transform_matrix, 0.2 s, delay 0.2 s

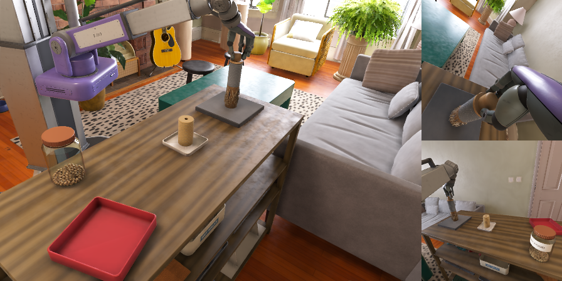R 756 -79 231, 1 0 -100, 64 77 1, 26, tips 15 25 122, 22 67 123, 4 66 123, -12 59 119, -28 60 107. Base. Camera 841 -1162 568, -12 82 -56, 98 19 7
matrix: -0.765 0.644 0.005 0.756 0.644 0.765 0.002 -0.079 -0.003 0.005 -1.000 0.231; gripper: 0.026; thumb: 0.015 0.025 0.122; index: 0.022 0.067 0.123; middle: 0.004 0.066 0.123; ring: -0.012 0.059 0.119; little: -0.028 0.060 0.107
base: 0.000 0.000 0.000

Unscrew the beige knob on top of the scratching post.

matrix: -0.633 0.774 0.002 0.756 0.774 0.633 -0.004 -0.080 -0.004 -0.001 -1.000 0.231; gripper: 0.030; thumb: 0.015 0.024 0.122; index: 0.022 0.070 0.124; middle: 0.003 0.068 0.123; ring: -0.012 0.061 0.119; little: -0.028 0.062 0.107
